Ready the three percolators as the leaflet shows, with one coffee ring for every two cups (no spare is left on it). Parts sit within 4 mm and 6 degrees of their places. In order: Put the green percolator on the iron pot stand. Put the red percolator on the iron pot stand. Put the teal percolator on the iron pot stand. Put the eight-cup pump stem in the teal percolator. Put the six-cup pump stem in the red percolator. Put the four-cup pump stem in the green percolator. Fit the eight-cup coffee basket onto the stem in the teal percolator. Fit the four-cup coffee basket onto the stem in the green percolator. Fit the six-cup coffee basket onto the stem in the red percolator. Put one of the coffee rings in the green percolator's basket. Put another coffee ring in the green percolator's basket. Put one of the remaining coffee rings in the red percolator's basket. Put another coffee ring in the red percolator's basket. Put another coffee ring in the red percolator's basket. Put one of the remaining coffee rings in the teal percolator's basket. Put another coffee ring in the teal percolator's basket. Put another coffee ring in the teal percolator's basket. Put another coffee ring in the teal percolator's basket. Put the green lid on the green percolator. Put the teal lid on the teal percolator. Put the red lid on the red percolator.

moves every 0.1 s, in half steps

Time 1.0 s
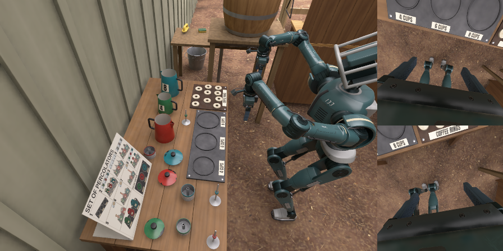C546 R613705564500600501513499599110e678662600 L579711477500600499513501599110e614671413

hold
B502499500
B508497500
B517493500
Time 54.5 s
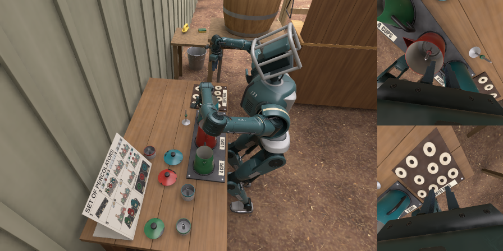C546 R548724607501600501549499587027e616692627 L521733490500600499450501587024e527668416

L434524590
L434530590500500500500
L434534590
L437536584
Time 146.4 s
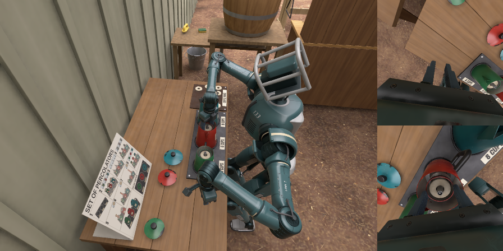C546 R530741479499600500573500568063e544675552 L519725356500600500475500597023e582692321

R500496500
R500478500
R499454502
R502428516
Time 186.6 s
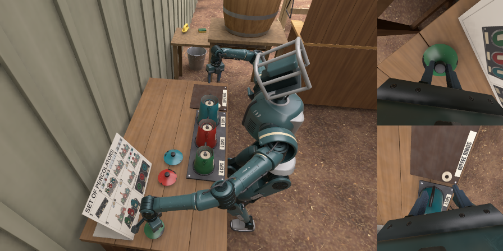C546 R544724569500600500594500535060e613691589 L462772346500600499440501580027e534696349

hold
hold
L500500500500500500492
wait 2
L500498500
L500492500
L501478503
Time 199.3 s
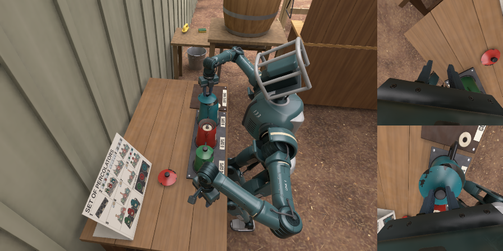C546 R532719526499600501594500535027e578681583 L519725355500600500440500580038e582691321

R523524512
R510528506
R504524502
R500514500
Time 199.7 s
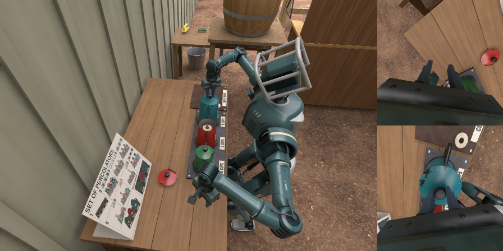C546 R535724528500600501594500535027e582683585 L519725355500600500440500580038e582691321

R500504500
hold
hold
R500500500500500500511
L498502504500500500508
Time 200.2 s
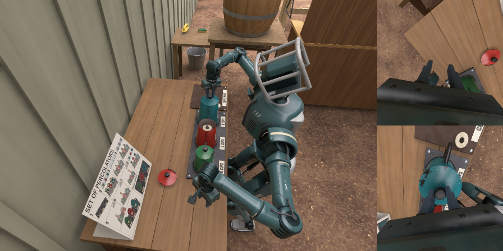C546 R535725528500600501594500535028e582684585 L519725355500600500440501580038e582691321

L487512516500502500500
R500498500 L473522534500504500500
R499482502 L456534553500506500500
R500466504 L445544570500510500500e431468521
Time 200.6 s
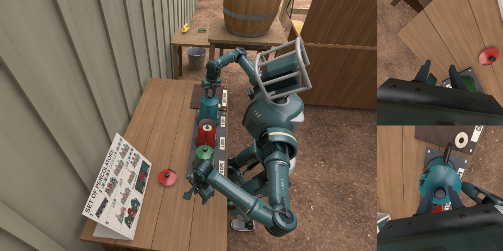C546 R535724528500600501594500535038e582683585 L513730362500600500442501582046e575688323

R503456519 L439550579500510500500
R507460540 L437548578501510503500
R514480571 L436550580501510503500
R520504591 L436550580500510500500
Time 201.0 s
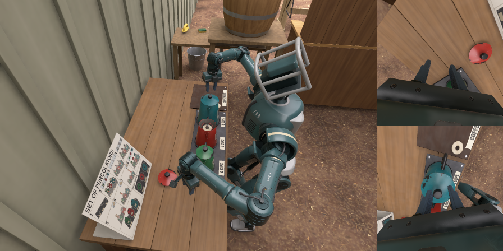C546 R536716536499600500594500535038e589683587 L500741379500600500449501586046e557682331

R523518601 L438550580500510500500
R521524600 L436550581501510503500
R521524595 L436548580501510503500e423500570
R519524588 L437548578501510503500
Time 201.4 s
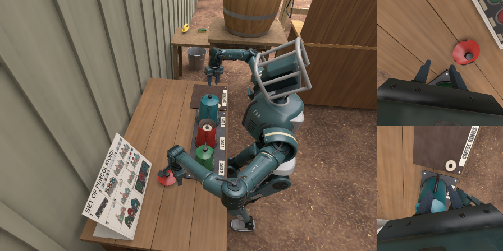C546 R541721558500600500594500535038e606689589 L487752396501600499455501589046e539682345

R516520572 L437548578501510503500
R510514548 L441548573500510500500
R505506524 L452538558500508500500
L467524543501506503500
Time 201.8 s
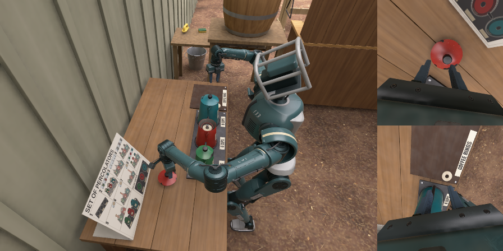C546 R543724569500600500594500535038e613690589 L475762411501600499462501592046e526686361

R500500500 L483510521
L493504506
hold
hold
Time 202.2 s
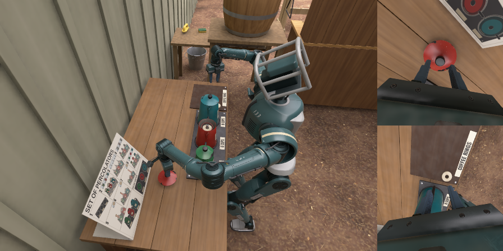C546 R543724569500600500594500535038e613690589 L473763414500600500463500593046e525688364

L500520500
L499540502
L499546502
L498534499
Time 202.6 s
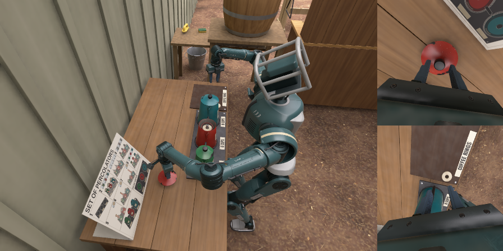C546 R543724569500600500594500535038e613690589 L473770415500600499463500593046e524691365

L501518498
L500506500
hold
L500500500500500500473
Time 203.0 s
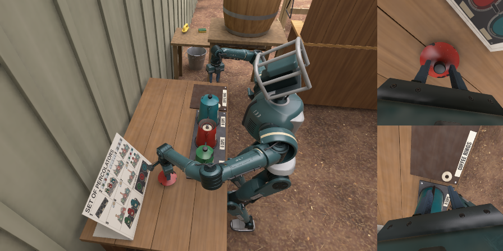C546 R543724569500600500594500535038e613690589 L473772414500600500463500593045e524692365

hold
hold
hold
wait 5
L500496500
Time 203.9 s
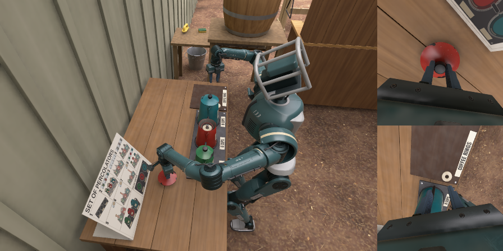C546 R543724569500600500594500535038e613690589 L473772414500600499463500593027e524692365

L500492500
L501480503
L506466507
L516452518
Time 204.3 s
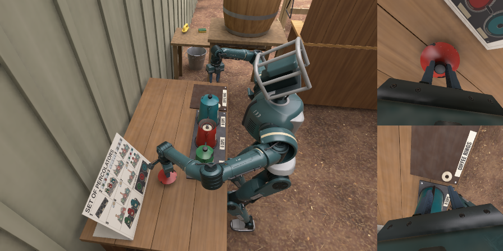C546 R543724569500600500594500535038e613690589 L473768415500600500463500593027e524690365

L526446531
L536438543e500462506
L544432551e501456509
L549430555
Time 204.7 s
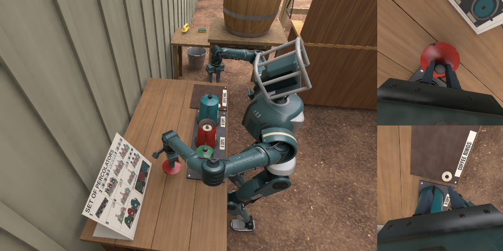C546 R543724569500600500594500535038e613691589 L479757422499600499463500593027e525682365

L550430558
L551430558
L551432558
L554436562
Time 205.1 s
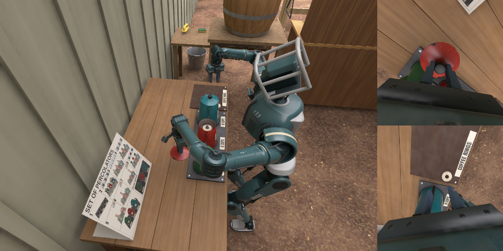C546 R543724569500600500594500535038e613691589 L490742434499600499463500593027e524674369

L555442564
L558450568e495466543
L561456571e496464550
L563464572e497468555
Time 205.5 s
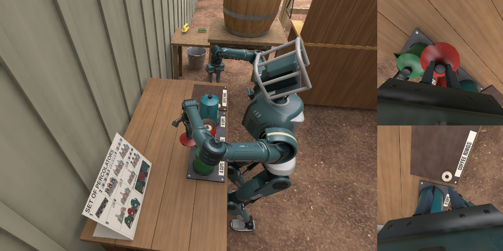C546 R543724569500600500594500535038e613691589 L504728451499600499463500593027e524667379

L565472573501500498500e496474561
L564480575
L559486570
L548492557
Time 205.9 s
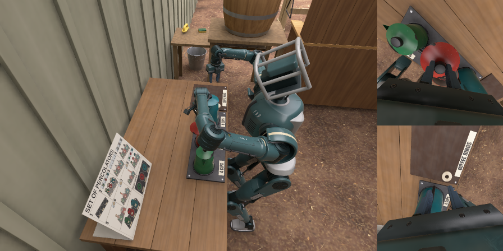C546 R543724569500600500594500535038e613691589 L518724466500600499463501593027e523662392

L534496538
R500500500 L518498520
hold
L500500500
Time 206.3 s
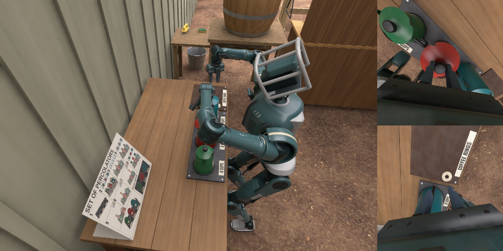C546 R543724569500600500594500535038e613691589 L523723472500600499463500593027e523661397

hold
hold
hold
L510506513
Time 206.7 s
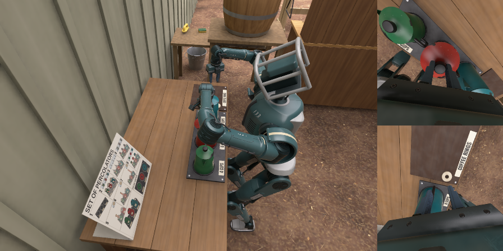C546 R543724569500600500594500535038e613691589 L523723472500600500463500593027e523661397

L521514526
L529520534
L528524531
L519524521
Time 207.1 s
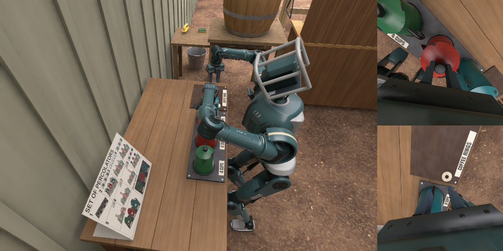C546 R544724569500600500594500535038e613691589 L528728478500600499463501593027e523662403

L509524510
L503524503
L500522500
L500512500
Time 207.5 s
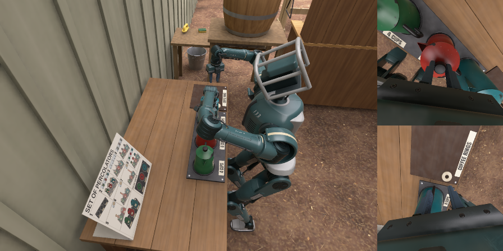C546 R544724569500600500594500535038e613691589 L529732479500600500463500593027e522665405

hold
hold
L500504500500500500511
hold
L500502500
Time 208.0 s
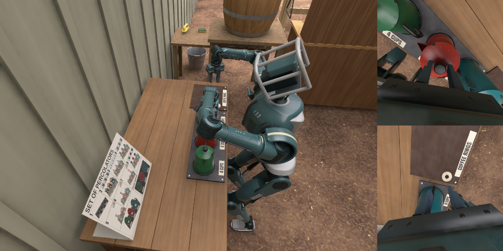C546 R543724569500600500594500535038e613691589 L529733479500600500463500593038e522665405

L498496499
L498478499
L499462493
L498458464e508474460
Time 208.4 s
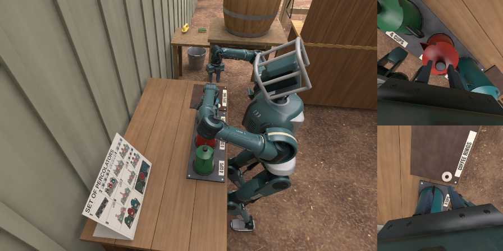C546 R543724569500600500594500535038e613691589 L529727478500600500463500593038e522663404

L496466431500500500540e508476430
L494476406500500500540
L492484395500500500540
L491490388500500500536
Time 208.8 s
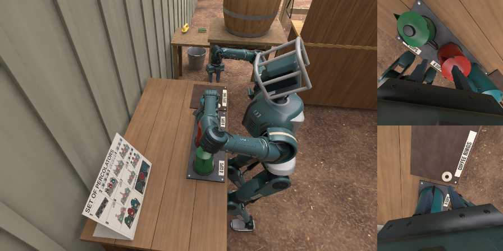C546 R543724569500600500594500535038e613690589 L527723460500600500463500593060e525660385

L491492388498500499500
L491494388e538510393
L491494388e548514395
L491496386e556522393
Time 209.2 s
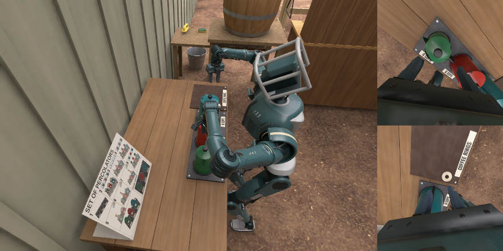C546 R544724569500600500594500535038e613691589 L525721433500600500463500593087e532663361

L491500386e561530400
L491502388e566536409
L490504385e573542413
L490504385e578542422
